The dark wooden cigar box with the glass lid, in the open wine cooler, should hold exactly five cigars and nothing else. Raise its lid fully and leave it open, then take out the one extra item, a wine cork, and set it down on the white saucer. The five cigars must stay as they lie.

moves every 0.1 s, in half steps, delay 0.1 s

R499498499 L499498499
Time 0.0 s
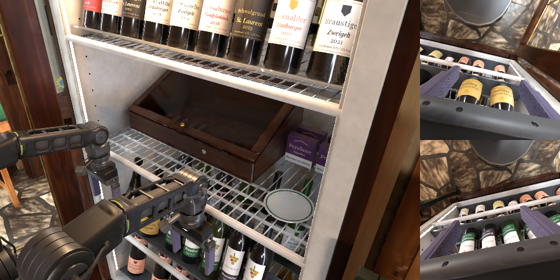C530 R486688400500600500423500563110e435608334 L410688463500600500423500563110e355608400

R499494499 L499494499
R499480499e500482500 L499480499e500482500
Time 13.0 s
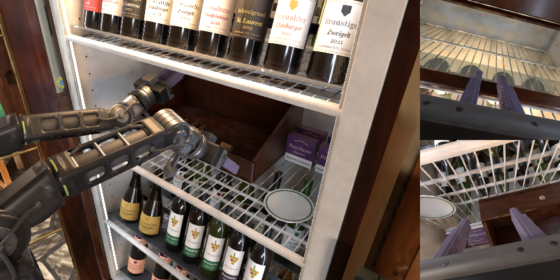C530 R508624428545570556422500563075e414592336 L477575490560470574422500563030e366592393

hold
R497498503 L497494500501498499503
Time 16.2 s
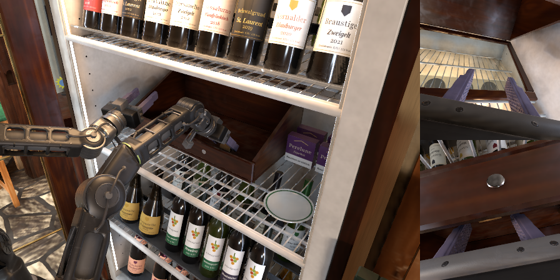C530 R515646489543573553423500563072e437617385 L448596488541484590409500542060e346591390

R500504500
hold
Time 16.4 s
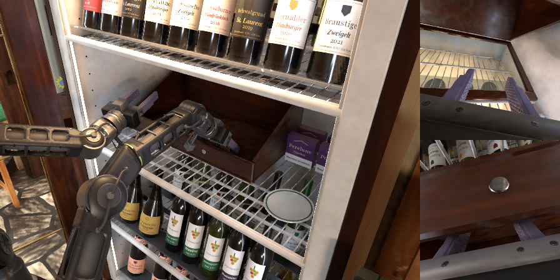C530 R515647489544572553423500563072e437618386 L448596488541484590409500542060e346591390

R499498499501500499464
hold
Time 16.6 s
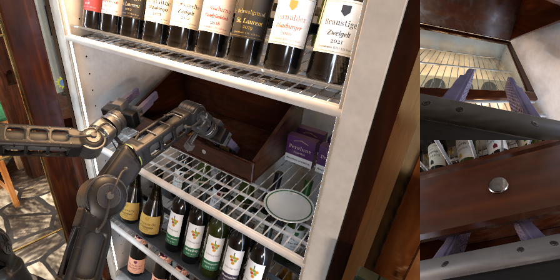C530 R515647489544572554423500563072e437618386 L448596488541484590409500542060e346591390

hold
hold
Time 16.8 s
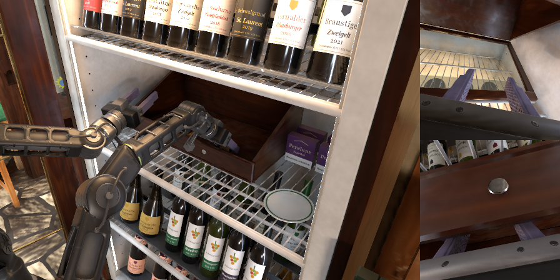C530 R515647489544572554423500563072e437618386 L448596488541484590409500542060e346591390

hold
hold
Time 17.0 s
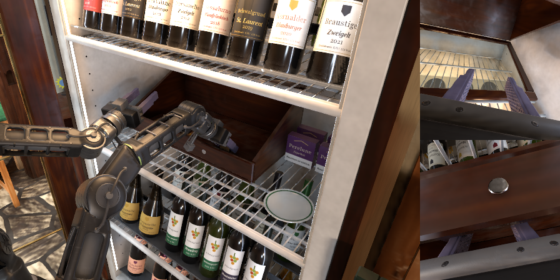C530 R515647489544572554423500563058e437618386 L448596488541484590409500542060e346591390

hold
hold
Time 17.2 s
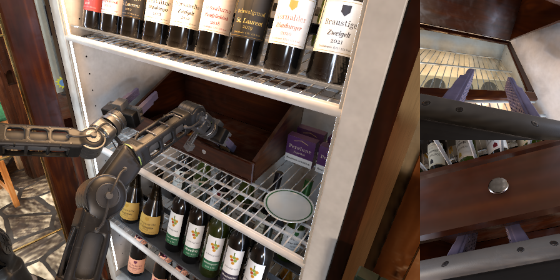C530 R515647489544572554423500563044e437618386 L448596488541484590409500542060e346591390

hold
hold
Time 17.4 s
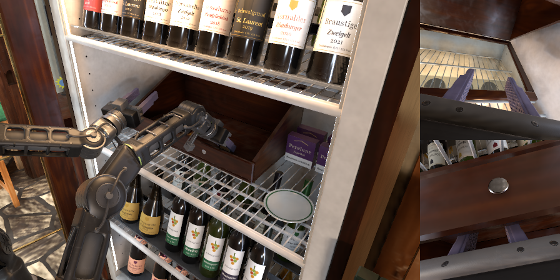C530 R515647489544572554423500563043e437618386 L448596488541484590409500542060e346591390

R492470491500500500492
R486442483
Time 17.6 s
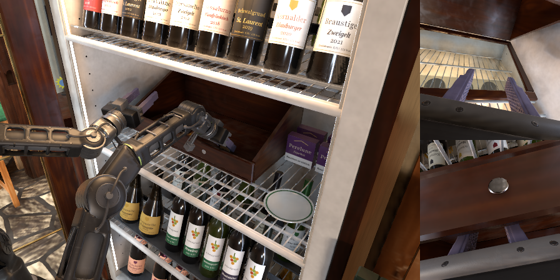C530 R515647489544572554423500563043e437618386 L448596488541484590409500542060e346591390

R481428463500502500500
R479426443500504500500e474468472
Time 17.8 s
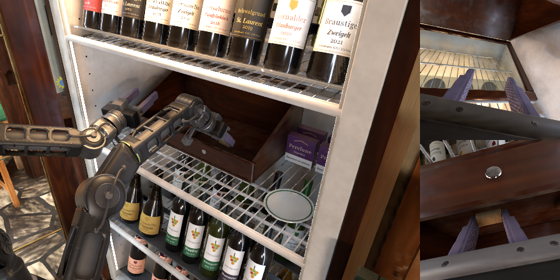C530 R514639487544572554423500563043e437616385 L448596488541484590409500542060e346591390

R483436420499506501500
R495454404497508500500
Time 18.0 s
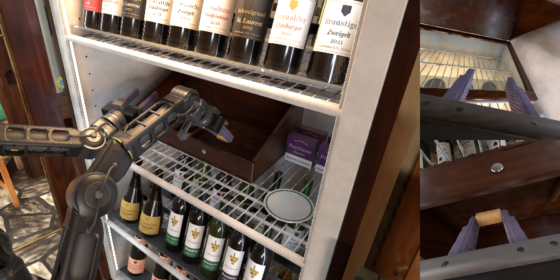C530 R511631480545572553424500565043e434612381 L448596488541483590409500542060e346591390

R510476394499510499500
R523494390500510500500
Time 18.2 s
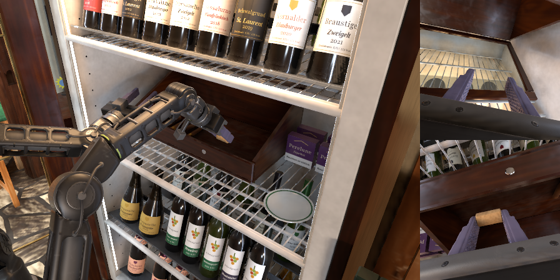C530 R511627469547572552426500567043e429606374 L448596488541483590409500542060e346591390

R533502389499512501500
R542506392497512500500e485474451
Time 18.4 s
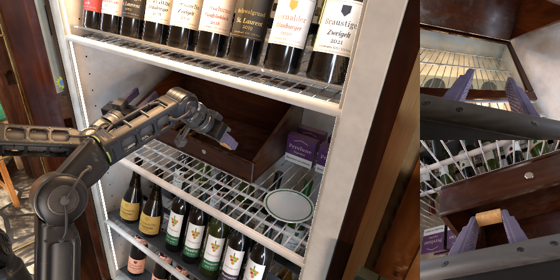C530 R515627457548571551428499570043e425601366 L448596488541483590409500541060e346591390

R553508401497512500500e497482462
R564510410499512501500e514486471
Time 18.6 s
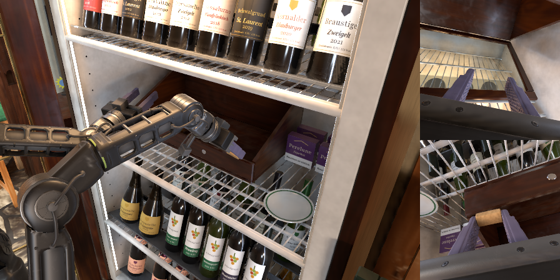C530 R520628446551572548431500573043e423598360 L448596488541483590409500542060e346591390

R576514418500510500500e526490481
R585516423499510499500e534494487
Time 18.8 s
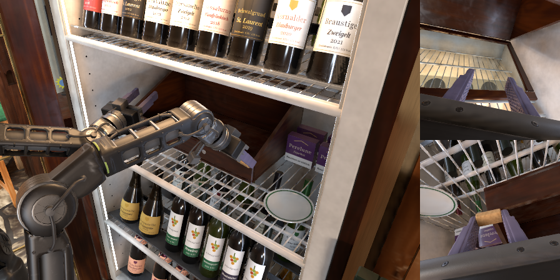C530 R527629437552572546434500575043e425596357 L448596488541484590409500542060e346591390

R586516428500512500500e541498491
R581516432500512500500
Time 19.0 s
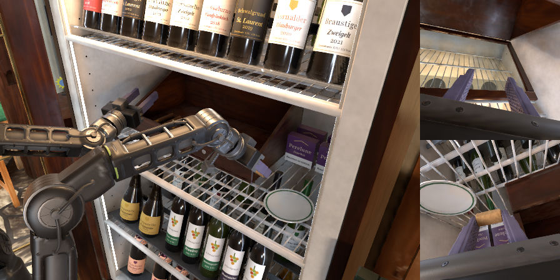C530 R537631429554572543437500578043e429596355 L448596488541484590409500542060e346591390

R578522435500510500500
R567528443500508497500
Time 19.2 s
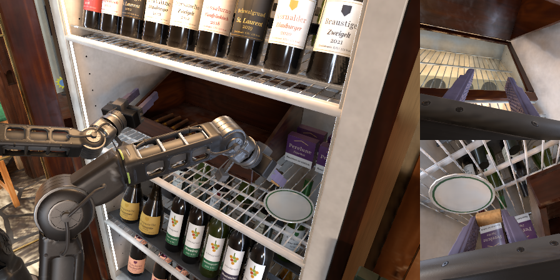C530 R546633422555573541441500581043e434596354 L449596488541484590409500542060e346591390

R541538465500506497500
R513542485
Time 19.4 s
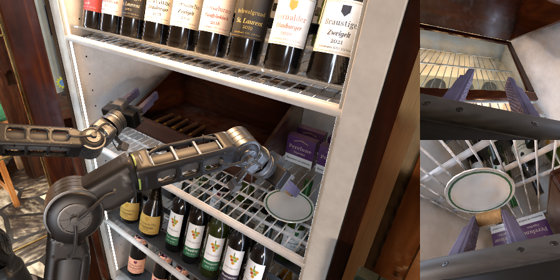C530 R554637416557572539443500582043e438596353 L449596488541484590409500542060e346591390

R499526499
hold
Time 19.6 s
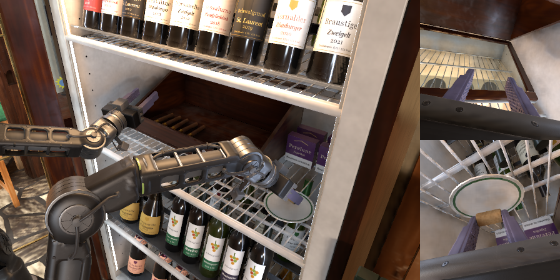C530 R555642415557572539443500583043e439596353 L449596488541484590409500542060e346591390

hold
R497498497
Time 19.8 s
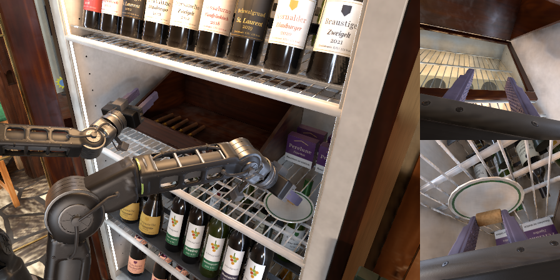C530 R554642416558572539443501582043e438596353 L448596488541484590409500542060e346591390

R497500497
R499510499
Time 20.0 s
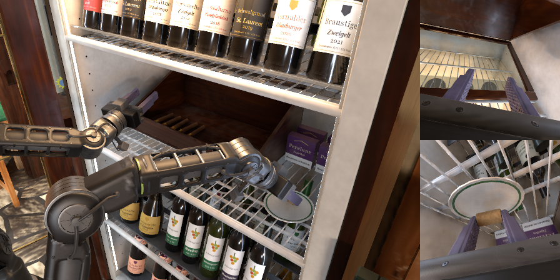C530 R554642415557572539443501582043e438596353 L448596488541484590409500542060e346591390

R497522500501500501500
R497526500
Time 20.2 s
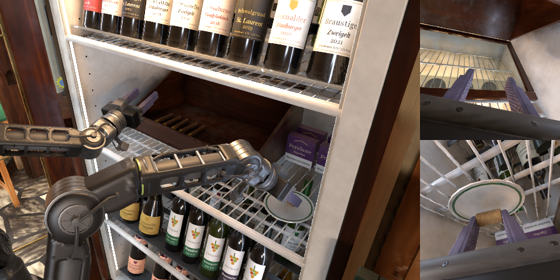C530 R554644415557572539443500582043e438596353 L448596488541484590409500542060e346591390

R497524497500500500513
R497514497
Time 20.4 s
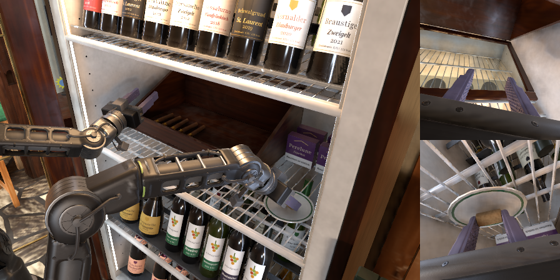C530 R554647416557572539443500582043e439596353 L449596488541484590409500542060e346591390

hold
hold
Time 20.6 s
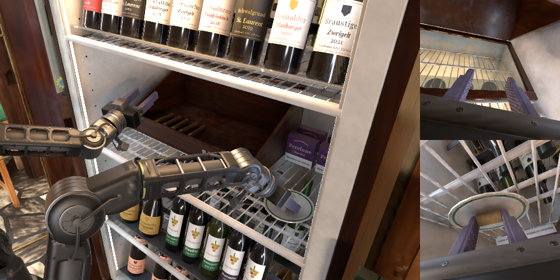C530 R554649415557572539443500582043e439596352 L448596488541484590409500542060e346591390

hold
hold
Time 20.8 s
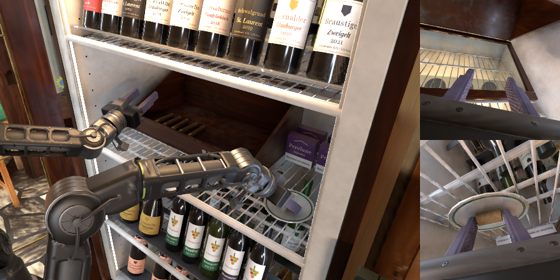C530 R554649415557572539443500582054e439596352 L448596488541484590409500542060e346591390

hold
hold
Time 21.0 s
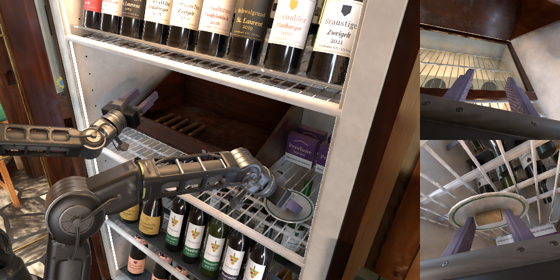C530 R554648415557572539443500582056e439596352 L448596488541484590409500542060e346591390

hold
hold
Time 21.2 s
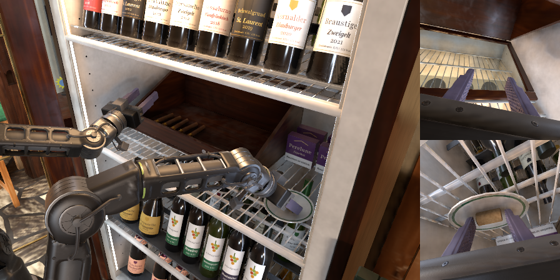C530 R554648415557572539443500582056e439596352 L448596488541484590409500542060e346591390

R497498500
hold
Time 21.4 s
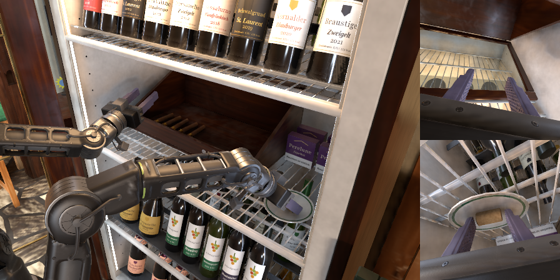C530 R554648415557572539443500582056e439596352 L448596488541484590409500542060e346591390

hold
hold
